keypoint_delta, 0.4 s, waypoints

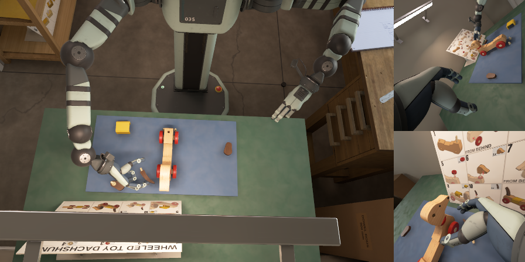R -121 949 174, 85 39 34, 13 47 -87, 69, tips 13 -1 105, 20 80 105, 5 80 105, -8 34 55. L 342 878 372, -23 94 -26, 61 35 72, 62, tips 13 -2 105, 20 -77 105, 5 -76 105, -8 -34 55. Base. Camera 1065, 6 95 32, 100 -6 0

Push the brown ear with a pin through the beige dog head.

R514476491435574522472537516t500500500i500500500m500500500r500500500 L500500500503502503498499496t500500500i500500500m500500500r500500499 B500500500
